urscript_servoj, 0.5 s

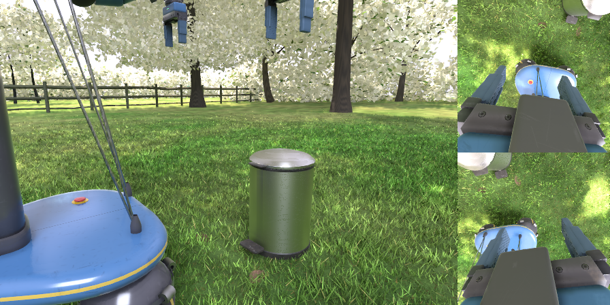R joints 16 11 95 0 -106 -16, 486 -334 752, 0 0 -100, 0 -100 0, 94. L joints -5 7 108 0 -115 5, 464 184 792, 0 0 -100, 0 -100 0, 94. Torso joints 608. Camera -70 -820 610, 60 77 -21, 79 -62 0
servoj([0.2827, 0.1983, 1.6519, -0.0004, -1.8500, -0.2824]) # right
rq_move(0) # right
servoj([-0.0832, 0.1220, 1.8781, -0.0003, -1.9996, 0.0831]) # left
rq_move(0) # left
set_torso([0.608])

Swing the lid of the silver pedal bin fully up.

servoj([0.2828, 0.2007, 1.6585, -0.0001, -1.8595, -0.2828]) # right
servoj([-0.0831, 0.1262, 1.8834, -0.0001, -2.0098, 0.0831]) # left
set_torso([0.592])
